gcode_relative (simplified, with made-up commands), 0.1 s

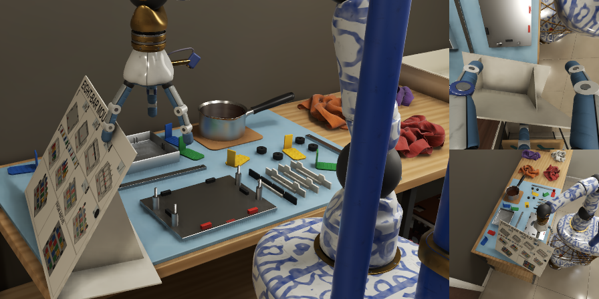R 343 280 260, 1 0 -100, -84 54 -1, 142, tips 0 -82 147, 71 41 147, -71 41 146. Base. Camera -595 789 701, 74 -53 -41, -57 -82 4

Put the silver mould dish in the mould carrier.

G91 G1 X2.7 Y-3.9 Z-0.2 A0.1 B0.3 C0.9 S142.1
